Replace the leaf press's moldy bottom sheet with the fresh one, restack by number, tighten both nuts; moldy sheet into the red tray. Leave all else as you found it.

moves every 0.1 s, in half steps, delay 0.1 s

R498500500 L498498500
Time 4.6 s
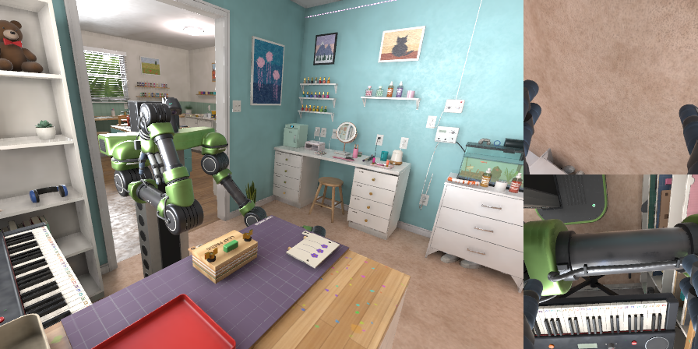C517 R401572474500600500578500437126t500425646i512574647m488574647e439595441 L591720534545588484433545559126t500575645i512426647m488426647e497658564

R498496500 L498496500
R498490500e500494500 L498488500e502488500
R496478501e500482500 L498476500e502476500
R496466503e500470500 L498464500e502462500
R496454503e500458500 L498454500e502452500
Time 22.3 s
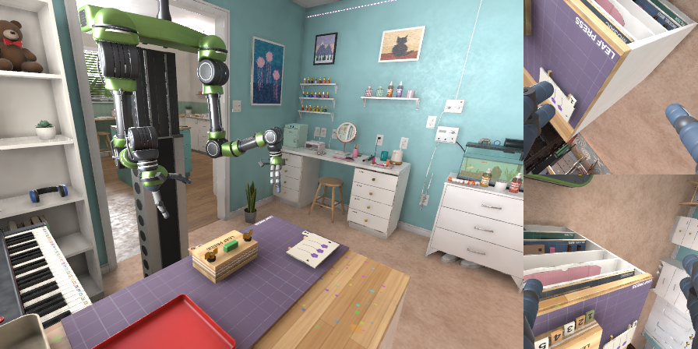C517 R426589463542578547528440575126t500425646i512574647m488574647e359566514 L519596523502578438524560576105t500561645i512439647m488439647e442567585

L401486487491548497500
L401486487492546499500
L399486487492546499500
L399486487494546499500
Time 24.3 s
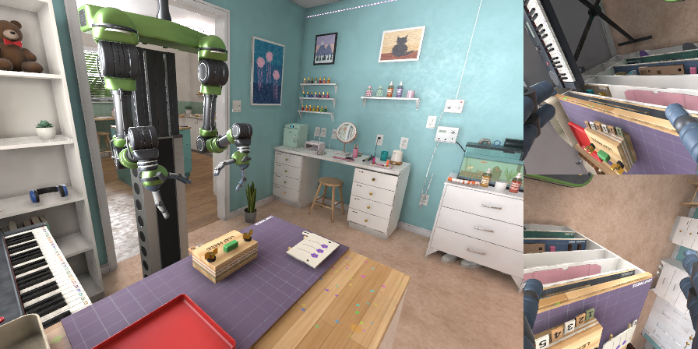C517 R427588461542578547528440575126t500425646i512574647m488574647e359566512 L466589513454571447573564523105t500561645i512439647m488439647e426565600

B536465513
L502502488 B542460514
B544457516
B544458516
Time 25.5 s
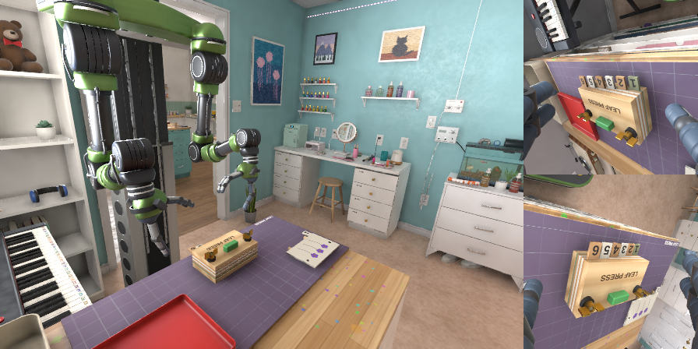C517 R444589412537578551521440577126t500425646i512574647m488574647e372566457 L478589467459572443570564531105t500561645i512439647m488439647e430565551

hold
hold
hold
hold
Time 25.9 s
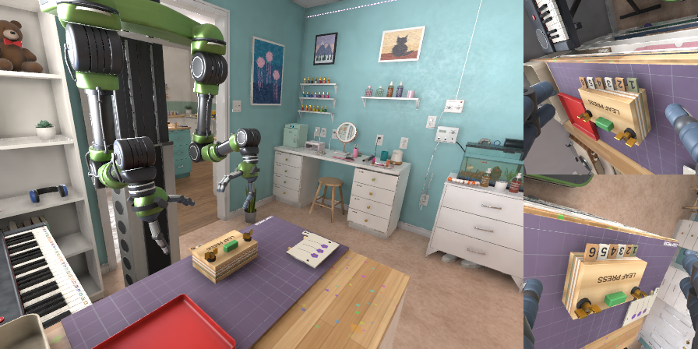C517 R444589413537578551521440577126t500425646i512574647m488574647e372566457 L478589468459571443570564530105t500561645i512439647m488439647e430565551

hold
hold
R501498504498496500500t500504500i500496500m500496500 L500498500500504498500t500495500i500503500m500503500
R504500501494492501500t500512500i500488500m500488500 L501500492501508494500t500487500i500511500m500511500
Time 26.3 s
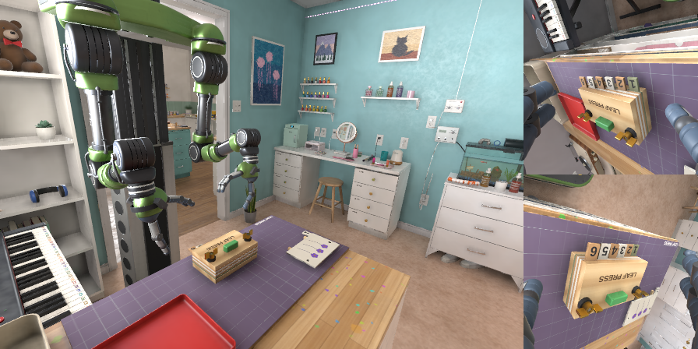C517 R444589413537578551521440577126t500425646i512574647m488574647e372566457 L478589468459572443570564530105t500561645i512439647m488439647e430565551

R510500500488484502500 L505500477502516488500t500487500i500511500m500511500
R514500500482476503500t500511499i500489499m500489499 L505500467503524483500t500487500i500511500m500511500
R518500501478470503500t500511499i500490499m500490499 L508500460505530479500t500488500i500511500m500511500
R521500503474466504500t500511500i500489500m500489500 L509500456504534475500t500488500i500511500m500511500
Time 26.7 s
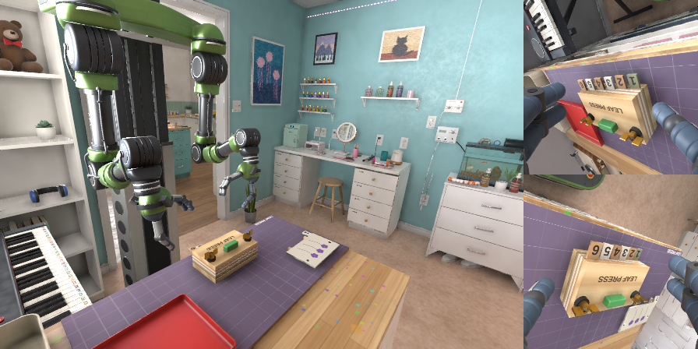C517 R446589413531582548513446583103t500439646i512560647m488560647e372566455 L479589464459575449578558524078t500547645i512451647m488451647e433566549

R523500503474464504500t500512500i500488500m500488500 L509500456504536475500t500488500i500512500m500512500
R523500503472464504500t500513500i500487500m500487500 L509500454506536473500t500489500i500512500m500512500
R521500503472464504500t500512500i500488500m500488500 L509498454506536473500t500495500i500511500m500511500
R521500505472464504500t500512500i500488500m500488500 L509498452504536473500t500496500i500505500m500505500
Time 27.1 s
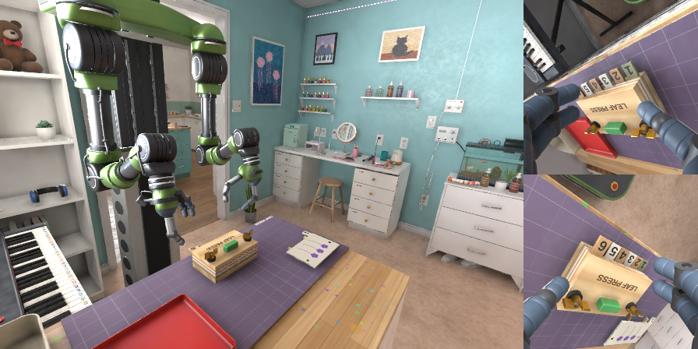C517 R450590413519590540495460592074t500454645i512545646m488545646e373567452 L482590456461583461589545508051t500533645i512465647m488465647e440567543

R521500505474464502500t500512500i500488500m500488500 L507500454504536475500t500499500i500501500m500501500
R521500505474464502500t500508500i500493500m500493500 L507500454504536475500t500493499i500504499m500504499
R521500505474464504500t500508499i500494499m500494499 L507500454506536475500t500499500i500503500m500503500
R521500503472464504500t500503500i500497500m500497500 L507500454506538473500t500495499i500505499m500505499
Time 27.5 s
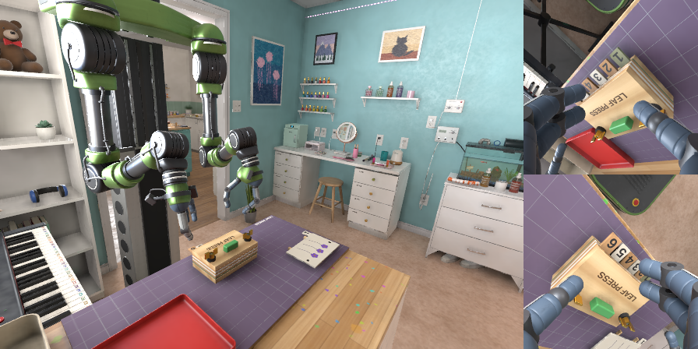C517 R453590413510595528475475594051t500466645i512534647m488534647e373567451 L484590448467590472594531489042t500529645i512470647m488470647e445567536

R521500503472464504500t500506499i500495500m500495500 L507500454504538473500t500502500i500501500m500501500
R521500503474464502500t500516496i500487498m500487498 L509500454504536473500
R521500505474466502500t500503500i500498500m500498500 L509500454504536475500
R519502505474466504500t500497501 L507500454504536475500i500499500m500499500
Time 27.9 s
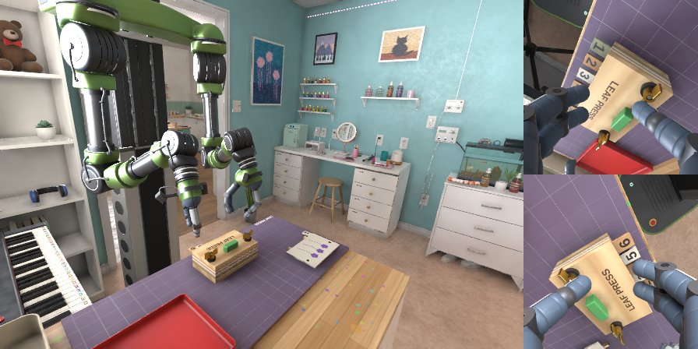C517 R457590413503599514455489589032t500477643i512526646m488526646e373567449 L486590440477595481593517468040t500529645i512472646m488472646e448567529

R517502505478472503500 L505500457504534475500
R513500504482476503500 L506500461505532477500
R507500503 L506500471503524481500
R502500502494492501500 L503500481502516488500
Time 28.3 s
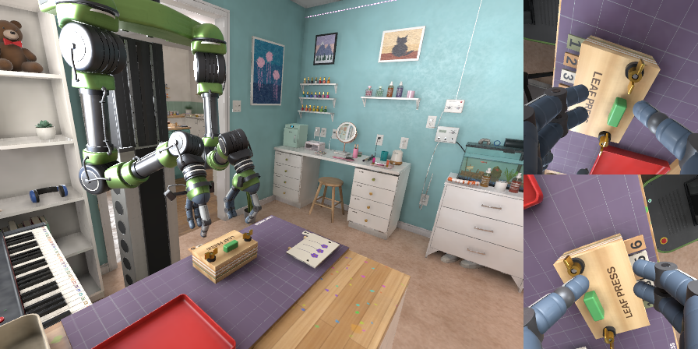C517 R460591413500600501441499581041t500471645i512529646m488529646e373567449 L487591433487599489586505450042t500530645i512471646m488471646e449566523

L501500492499508494500
hold
hold
hold
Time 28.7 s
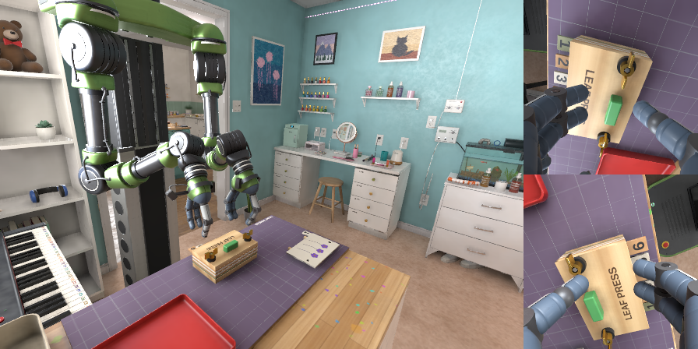C517 R460591413500600500439500580041t500470645i512529646m488529646e372567448 L488591431491599490584502446042t500530645i512471646m488471646e450566522

hold
hold
L498498502
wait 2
R500518500 L493512495
R500536500 L488528488
R500550500 L487536484
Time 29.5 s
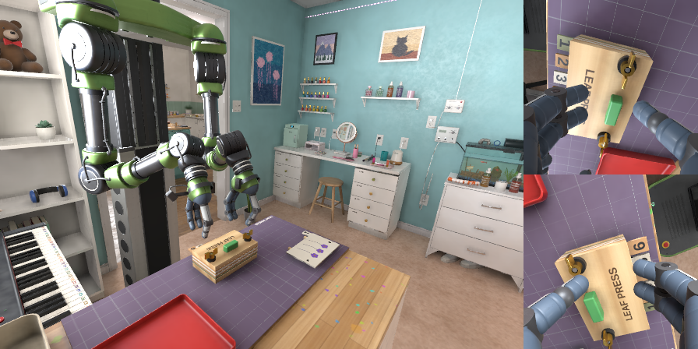C517 R460592413500600500439500580041t500470645i512529646m488529646e372567448 L488592430490599489584502446042t500530645i512471646m488471646e449566522

R500550500 L490536485
R500542500 L495530491
R498530502 L496528499
R498518502 L498528502
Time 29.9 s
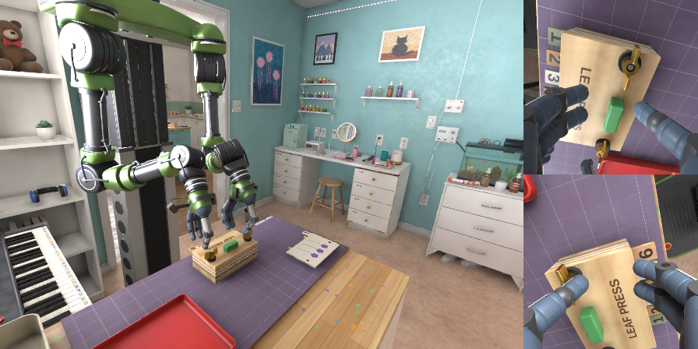C517 R461601413500600500439500580041t500470645i512529646m488529646e370566449 L486598428491599490584502446042t500530645i512471646m488471646e449566521

L498530502
L498530502
L498530502
L498528502
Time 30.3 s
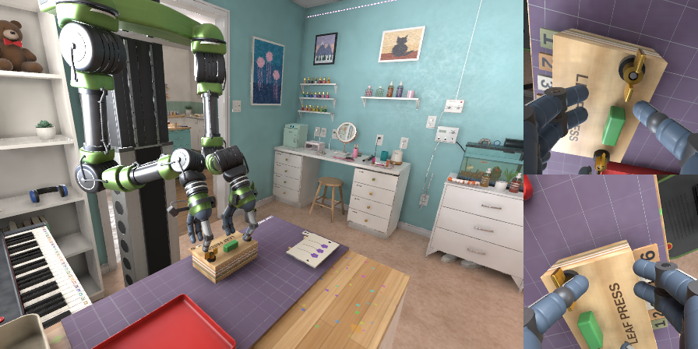C517 R461602413500600500439500580041t500470645i512529646m488529646e369566449 L486603428490599490584502446042t500530645i512471646m488471646e449566523

L498524502
L498518502
L498512502
R497498494 Lt500500501i500500501
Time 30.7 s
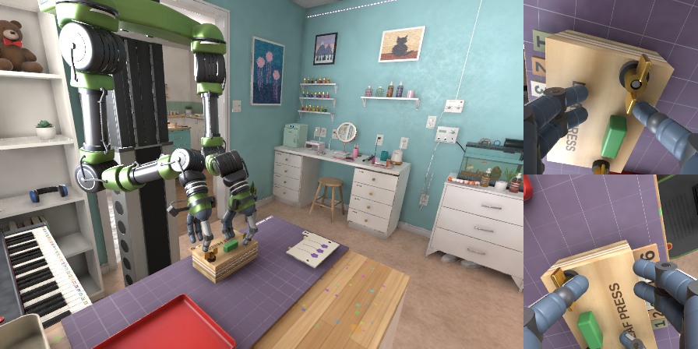C517 R460602413500600500439500580041t500470645i512529646m488529646e369566449 L486606428491599489584502446042t500530645i512471646m488471646e448566523

R498500486
R499500482
R501500482 Lt500501501
R503498483
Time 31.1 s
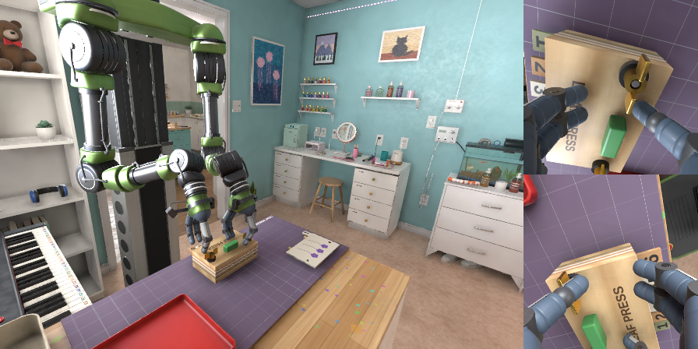C517 R460602411500600500439500580041t500470645i512529646m488529646e369566450 L486606428491599489584502446041t500529645i512471646m488471646e448566523

R506498485
R508498485
R512498484t500497501 Li500501501
R514500486
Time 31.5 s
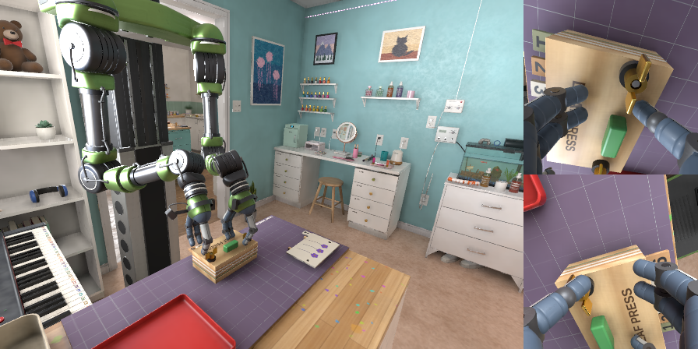C517 R461602408500600500439500580039t500473645i512529646m488529646e371566450 L486606428491599489584501446042t500530646i512471646m488471646e448566523

R517500489t500496501 Lt500502500i500500502
R513500494t500495501
hold
Rt500495501
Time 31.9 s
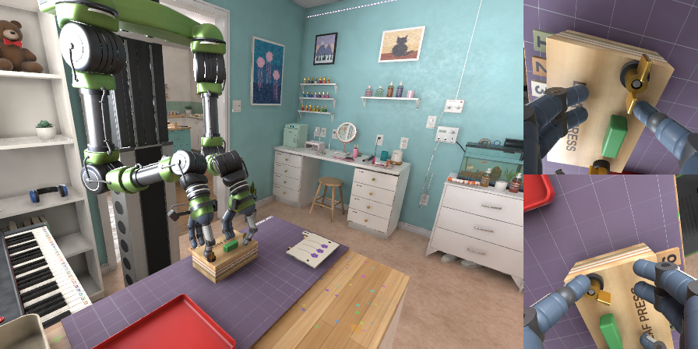C517 R463602406500600500440500580040t500472645i512529646m488529646e374567449 L486606428491599489584502446042t500530645i512472646m488471646e448566523

L500512502500500500500
Rt500496500 Lt500501501
Rt500496500
R504500499
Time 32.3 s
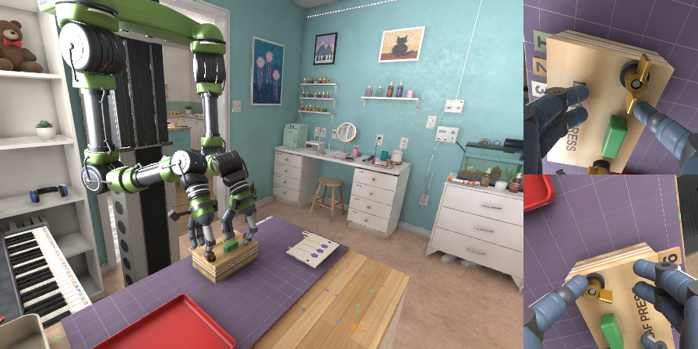C517 R463602406500600500440500580042t500469646i512529646m488529646e374567449 L486606428491599490584502446042t500530645i512472647m488471646e449566523

R514502498
R526504496t500498500 Li500499501
R533504505
R537502518t500499500
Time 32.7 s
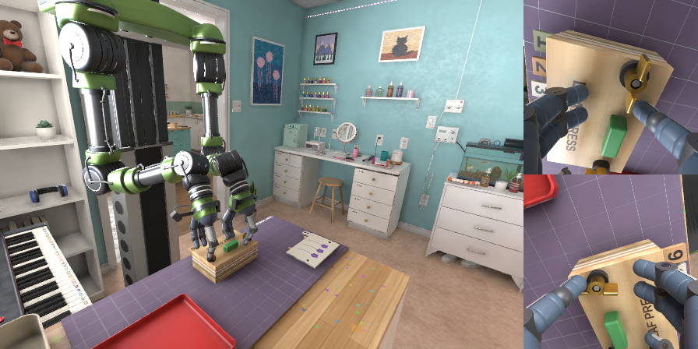C517 R466603406500600500440500580044t500468646i512529646m488529646e376567448 L486606428491599490584502446042t500530646i512471647m488471646e449566523

R529500532
R517500542t500501500 Lt500502500
R497500543t500502500
R480500542t500503500 Lt500503500
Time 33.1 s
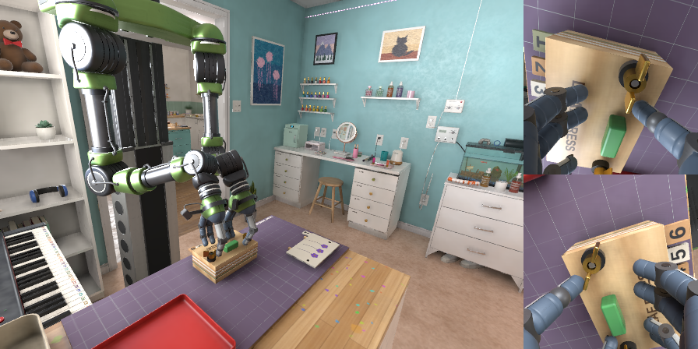C517 R470603411500600500440500580045t500466646i512529646m488529646e379567447 L486606428491599490584502446041t500529646i512471647m488471646e449566523

R466498528t500504500
R458498515t500505500
R457498497
R461500482t500505499
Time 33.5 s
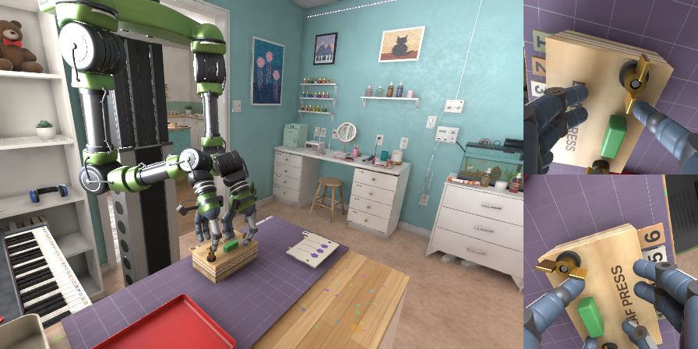C517 R465603415500600500439500580044t500468646i512529646m488529646e373567448 L486606428491599490584502446042t500530645i512471646m488471646e449566523

R471500468t500504499 Lt500503501
R485500458
R503500455
R520500458
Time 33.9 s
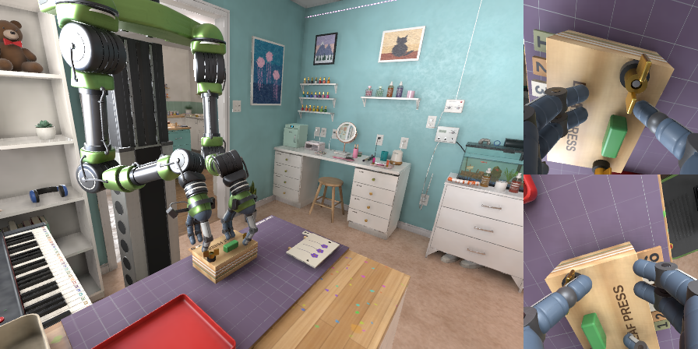C517 R461602410500600500439500579038t500474645i512529646m488529646e370566450 L486606428491599490584502446042t500530645i512472646m488471646e449566523

R536500472t500497501
R543500487t500495501
R546500507t500494501
R540498524t500494501 Li500498501
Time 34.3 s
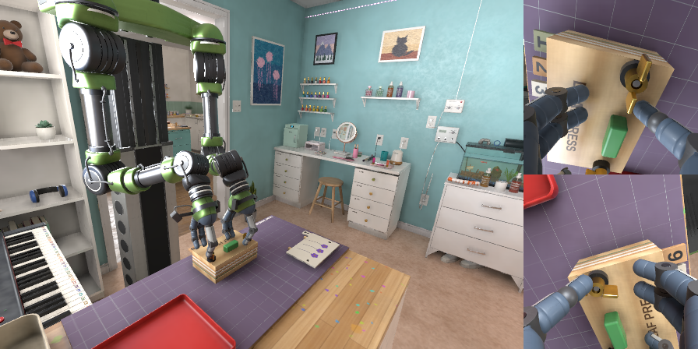C517 R466603406500600500440500580038t500473645i512529646m488529646e376567448 L486606428491599490584502446042t500530645i512472646m488471646e449566523

R526498538t500495501 Li500498502
R511498545
R493500544
R477498536 L498512502
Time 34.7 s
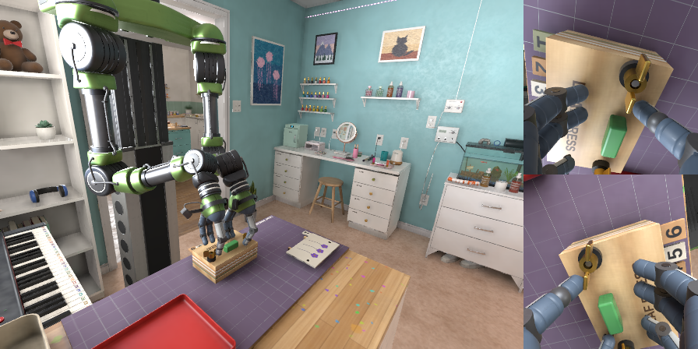C517 R470602412500600500440500580046t500466646i512529646m488529646e378567447 L486606428491599490584502446042t500530645i512471647m488471646e449566523

R463498524t500503499
R455500509t500504499 Li500498501
R456500491t500506499
R464500475t500506499
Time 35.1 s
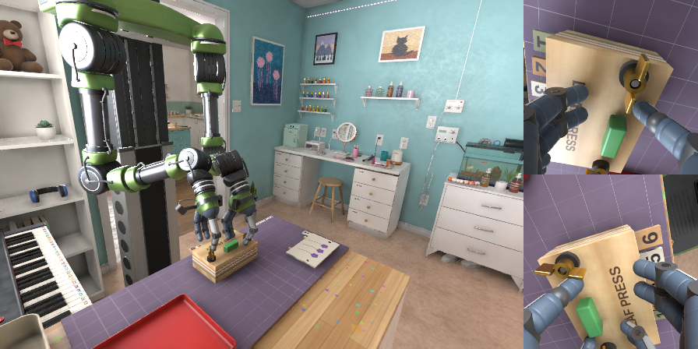C517 R464602415500600500439500579045t500466646i512529646m488529646e373567448 L486606428491599490584502446042t500530645i512471647m488471646e449566523

R476498461t500505499
R493500455
R512500458
R527500463t500498501
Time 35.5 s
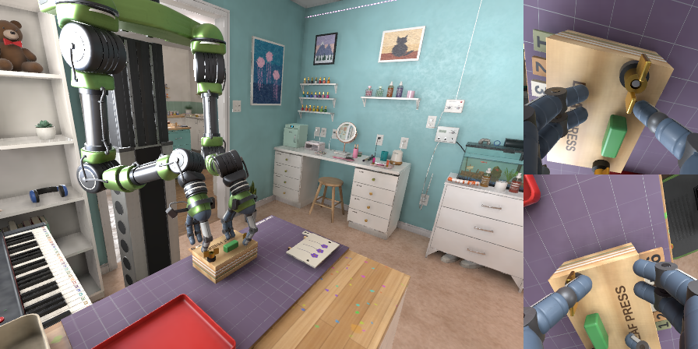C517 R461602409500600500439500579037t500474644i512529646m488529646e370566450 L486606428491599490584502446042t500530646i512471646m488471646e449566523

R537500480t500496501
R544500495t500494502
R543500514t500493502
R537498529500500498500
